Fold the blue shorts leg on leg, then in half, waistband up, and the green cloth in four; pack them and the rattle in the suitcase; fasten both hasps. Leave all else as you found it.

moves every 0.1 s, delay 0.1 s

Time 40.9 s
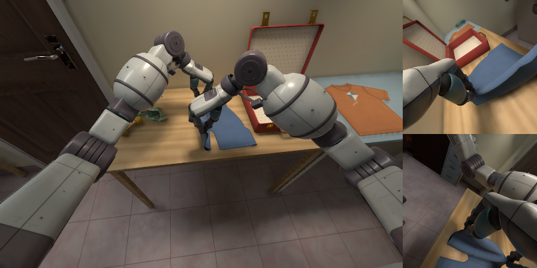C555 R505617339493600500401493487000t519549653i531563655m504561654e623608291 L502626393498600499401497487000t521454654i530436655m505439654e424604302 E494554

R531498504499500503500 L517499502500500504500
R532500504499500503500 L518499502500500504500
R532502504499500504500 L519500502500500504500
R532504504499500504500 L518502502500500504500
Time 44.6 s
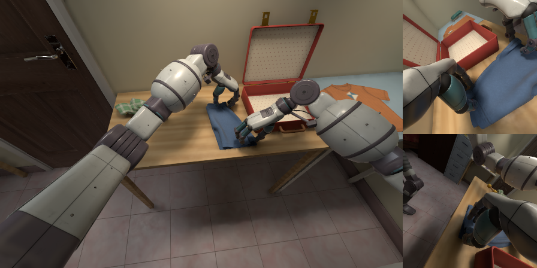C555 R551643345491600499401491487044t521526653i530590655m506591654e647603265 L527640397494600499401494487044t522474653i530410654m506409654e443605305 E494554

R500500501501500495500 L500500500501500495500
R500500500500500496500 L500500500500500496500
hold
hold
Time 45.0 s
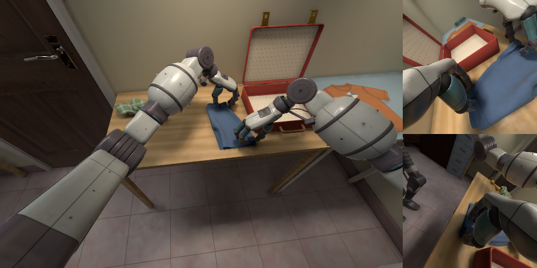C555 R551643345497600499401497487044t521526653i530590655m506591654e646602266 L527641397500600500401500487044t522474654i530410654m506409654e442607304 E494554

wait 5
L501500499
hold
hold
hold
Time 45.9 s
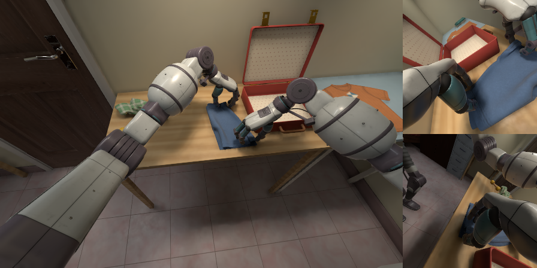C555 R551643345497600499401497487044t521526653i530590655m506591654e646602266 L528641396500600500401500487044t522474654i530410654m506409654e442607303 E494554

R501495500 L500494500500497500500t500499500
R501490500500501500500 L499488500500494500500t500495499i500502500m500501500
R502486500500502500500 L498484501500492500500t500498500i500501500
R503485500500502500500 L498485500500490500500t500497500i500501500
